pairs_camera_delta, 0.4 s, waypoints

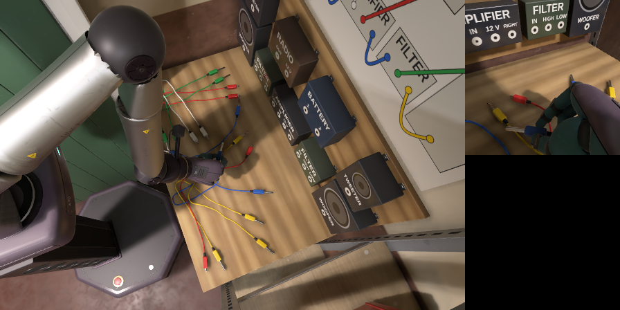R -44 7 874, 20 -26 94, 92 38 -9, 0, tips 14 37 124, 16 59 125, 7 45 63, -10 43 56, -22 42 51. Base. Camera 892, 4 -30 -95

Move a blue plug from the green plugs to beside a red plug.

position x=+31 y=+17 z=+6 rotation rx=+0.8 ry=+10.4 rz=+27.8 thumb thumb_x=+3 thumb_y=+20 thumb_z=-8 index index_x=+3 index_y=-21 index_z=-9 middle middle_x=+0 middle_y=-1 middle_z=+0 ring ring_x=+0 ring_y=+0 ring_z=+0 little little_x=+0 little_y=+0 little_z=+0 | base forward=+0 left=+0 turn_left=+0.0
